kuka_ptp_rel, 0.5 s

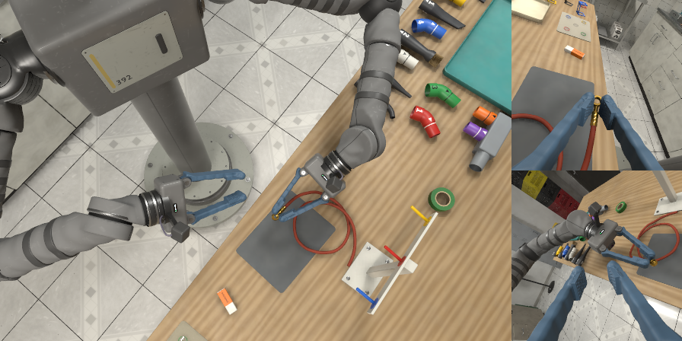R joints 64 46 -63 128 -105 47 -157, 434 44 255, 14 91 -39, 69 -37 -62, 32. L joints 62 60 -78 105 -60 48 -69, 504 115 99, 9 -89 -45, -95 -22 24, 8. Camera 635 -16 1025, -26 14 -96, 51 86 -2

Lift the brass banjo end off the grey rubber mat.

R: PTP_REL {A1 0.16, A2 -0.51, A3 -0.17, A4 -0.37, A5 -0.31, A6 0.06, A7 0.19}
L: PTP_REL {A1 -6.16, A2 -1.79, A3 8.51, A4 -7.84, A5 16.25, A6 13.82, A7 -11.56}
L: GRIP(8.3)
